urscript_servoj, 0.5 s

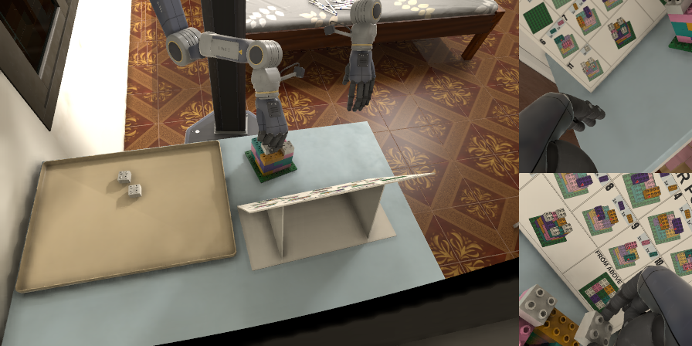R joints -39 42 -13 66 -17 -78 24, 516 147 141, 8 -19 -98, 92 39 0, 14, tips 16 26 124, 15 66 125, 7 45 63, -10 43 56, -22 42 51. L joints 106 101 -136 118 35 -11 51, 303 411 132, 0 0 -100, -100 0 0, 96, tips 15 12 123, 21 -106 124, 4 -106 125, -12 -107 122, -28 -104 102. Torso joints 610. Base. Camera 1063 81 836, -55 4 -84, 2 100 4
servoj([-0.6855, 0.7256, -0.2240, 1.1522, -0.3027, -1.3591, 0.4103]) # right
rq_move(217) # right
set_thumb([0.016, 0.026, 0.124]) # right
set_index([0.015, 0.066, 0.125]) # right
set_middle([0.007, 0.045, 0.063]) # right
set_ring([-0.010, 0.043, 0.056]) # right
set_little([-0.022, 0.042, 0.051]) # right
servoj([1.8564, 1.7657, -2.3746, 2.0510, 0.6082, -0.1886, 0.8953]) # left
rq_move(0) # left
set_thumb([0.015, 0.012, 0.123]) # left
set_index([0.021, -0.106, 0.124]) # left
set_middle([0.004, -0.106, 0.125]) # left
set_ring([-0.012, -0.107, 0.122]) # left
set_little([-0.028, -0.104, 0.102]) # left
set_torso([0.610])
set_base([0.000, 0.000, 0.0000])

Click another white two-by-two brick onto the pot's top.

servoj([-0.6843, 0.7213, -0.2243, 1.1474, -0.3040, -1.3488, 0.4132]) # right
rq_move(254) # right
set_thumb([0.018, 0.059, 0.111]) # right
set_index([0.021, 0.033, 0.111]) # right
set_ring([-0.011, 0.042, 0.056]) # right
servoj([1.8555, 1.7661, -2.3753, 2.0500, 0.6088, -0.1874, 0.8954]) # left
set_ring([-0.013, -0.107, 0.122]) # left
set_base([0.000, 0.000, -0.0001])
